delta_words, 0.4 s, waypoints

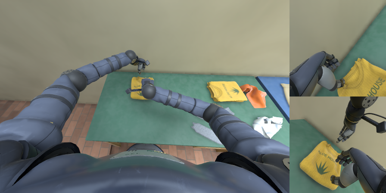R -2 547 401, -1 98 19, -4 -19 98, 44, tips 15 18 124, 21 76 125, 4 77 125, -13 77 122, -28 79 109. L -25 545 583, 1 100 2, -41 2 -91, 41, tips 14 -19 124, 21 -75 125, 4 -75 126, -12 -76 122, -27 -78 109. Base. Head 3 58. Camera 1469, 0 85 53, 100 0 0

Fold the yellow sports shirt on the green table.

R left 25 down 2 near 10 tipaway 1 cw 6t500500500i500500500m500500500l500500500 L right 7 down 4 away 1 tipnear 1 ccw 1 open 1t500500500i500501500m500501500r500501500l500500500 B500500500 E499500
